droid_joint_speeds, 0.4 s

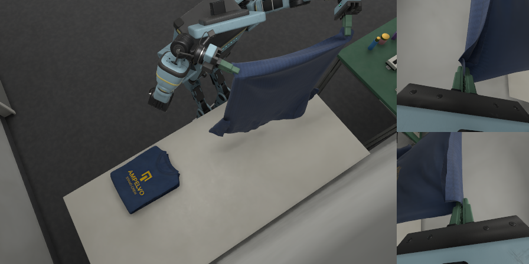R joints 144 47 -48 89 85 -86 -62, 450 -259 787, 88 42 -24, 23 6 97, 3. L joints 149 20 -67 38 -72 71 -103, 613 146 791, 68 -67 -31, -23 22 -95, 3. Torso joints 464. Base. Camera 804 -687 1623, -30 20 -93, 66 75 -5

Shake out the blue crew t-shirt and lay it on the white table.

[0.05, -0.05, -0.01, -0.07, 0.00, -0.05, -0.07, 1.00, 0.00, 0.00, 0.02, -0.03, 0.02, 0.02, -0.04, 1.00, 0.000, 0.000, 0.000, 0.000]
